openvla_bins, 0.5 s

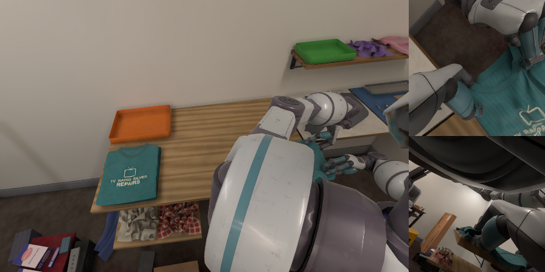R 581 170 988, -86 43 29, -50 -57 -65, 0, tips 21 43 153, 30 64 155, 3 62 155. L 558 48 1114, -78 44 45, -63 -55 -54, 36, tips 21 -32 154, 30 -82 155, 6 -94 155. Base. Camera 1660, -6 -71 -71

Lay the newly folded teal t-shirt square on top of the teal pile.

128 128 128 128 128 128 0 128 128 128 128 128 128 128 128 128 131 129 129 128 128 128 51 128 122 128 128 131 128 128 128 128 128 128 128
